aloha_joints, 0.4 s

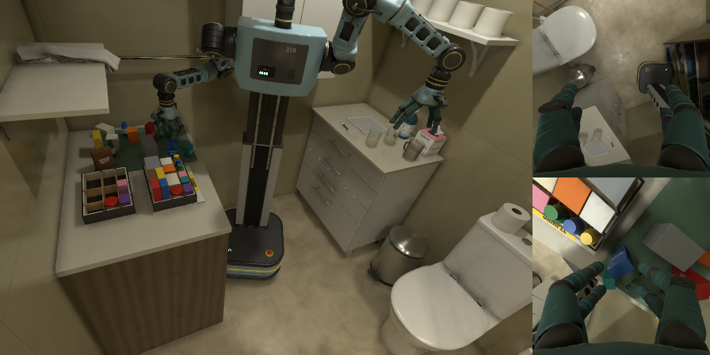R joints -57 -6 51 138 38 -91 78, 83 -427 167, 0 0 -100, -41 -91 0, 44, tips 19 -30 131, 19 30 131, -19 30 131, -19 -30 131. L joints 147 -13 119 115 -141 -65 16, 326 466 459, 0 0 -100, 0 -100 0, 112, tips 19 66 131, 19 -66 131, -19 -66 131, -19 66 131. Torso joints 919. Base. Camera 1163 -89 863, -77 8 -64, 0 99 13
[2.561, -0.235, 2.072, 1.999, -2.456, -1.136, 0.274, 1.00, 0.019, 0.066, 0.131, 0.019, -0.066, 0.131, -0.019, -0.066, 0.131, -0.019, 0.066, 0.131, -0.996, -0.099, 0.896, 2.406, 0.668, -1.595, 1.362, 0.39, 0.019, -0.030, 0.131, 0.019, 0.030, 0.131, -0.019, 0.030, 0.131, -0.019, -0.030, 0.131, 0.919, 0.000, 0.000, 0.000]

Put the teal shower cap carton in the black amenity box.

[2.562, -0.236, 2.071, 1.999, -2.457, -1.138, 0.275, 1.00, 0.019, 0.066, 0.131, 0.019, -0.066, 0.131, -0.019, -0.066, 0.131, -0.019, 0.066, 0.131, -0.966, -0.104, 0.826, 2.382, 0.566, -1.770, 1.379, 0.39, 0.019, -0.031, 0.131, 0.019, 0.030, 0.131, -0.019, 0.030, 0.131, -0.019, -0.030, 0.131, 0.919, 0.000, 0.000, 0.000]
